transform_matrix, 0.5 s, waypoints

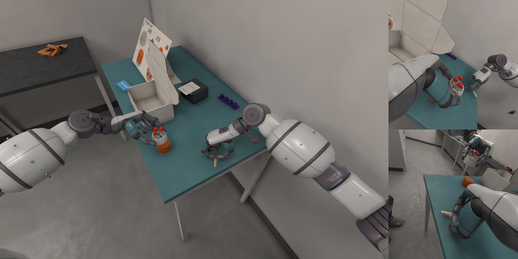R 563 -23 19, -21 2 -98, 6 100 1, 0, tips 25 44 133, 27 71 135, 9 55 82. L 564 212 131, -22 -84 -50, -97 25 1, 32, tips 22 -22 153, 22 -92 154, 9 -56 78. Base. Head 7 48. Camera 132 10 676, 66 9 -75, 13 -99 0
right matrix: -0.976 0.060 -0.209 0.563 0.056 0.998 0.025 -0.023 0.210 0.012 -0.978 0.019; gripper: 0.000; thumb: 0.025 0.044 0.133; index: 0.027 0.071 0.135; middle: 0.009 0.055 0.082
left matrix: -0.121 -0.967 -0.223 0.564 -0.484 0.253 -0.838 0.212 0.867 0.007 -0.499 0.131; gripper: 0.032; thumb: 0.022 -0.022 0.153; index: 0.022 -0.092 0.154; middle: 0.009 -0.056 0.078
base: 0.000 0.000 0.000
head: 0.130 0.845

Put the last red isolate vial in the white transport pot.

right matrix: -0.954 0.007 0.301 0.577 0.032 0.997 0.077 -0.006 -0.299 0.083 -0.951 0.073; thumb: 0.025 0.046 0.132; index: 0.027 0.069 0.134; middle: 0.009 0.055 0.083
left matrix: -0.121 -0.967 -0.223 0.563 -0.485 0.253 -0.837 0.212 0.866 0.007 -0.499 0.131; gripper: 0.016; thumb: 0.025 -0.057 0.144; index: 0.027 -0.058 0.145
head: 0.128 0.845
